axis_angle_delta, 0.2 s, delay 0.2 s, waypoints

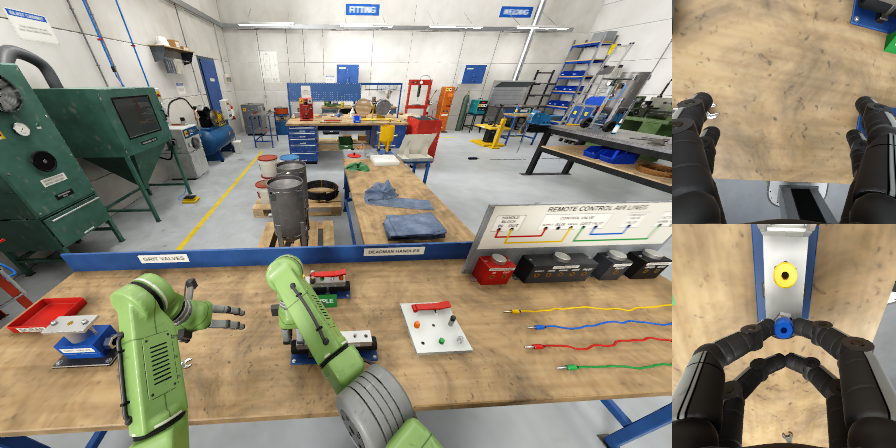R 515 93 96, -1 0 -100, -100 -4 1, 13, tips 18 -14 146, 18 15 146, -18 7 144, -18 -5 143. L 516 314 158, 38 -9 -92, 11 -98 15, 126, tips 18 74 147, 18 -74 147, -18 -74 147, -18 74 147. Base. Camera 122 -3 733, 84 -5 -54, -6 -100 0

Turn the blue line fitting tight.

right position: 0.9 -0.3 0.0; rotation: -0.01 -0.02 -1.00 30.4; gripper: 0.1; thumb: 0.0 0.9 -0.3; index: 0.0 -1.2 -0.4; middle: 0.0 -0.2 -0.1; ring: 0.0 0.2 -0.1
left position: 0.0 0.0 0.0; rotation: 0.09 -0.10 -0.99 0.8
base: 0.0 0.0 0.0
